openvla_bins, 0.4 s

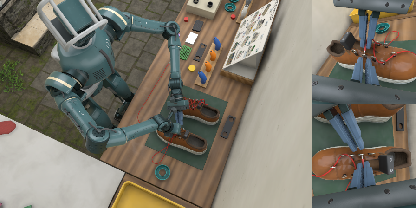R 110 145 1349, 44 29 85, 87 9 -49, 5. L 126 102 1382, 10 99 5, -81 5 58, 8. Base. Camera 1392, -2 -43 -90

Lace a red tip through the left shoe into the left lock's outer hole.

131 124 133 128 128 128 1 129 134 129 129 113 147 21 128 128 128
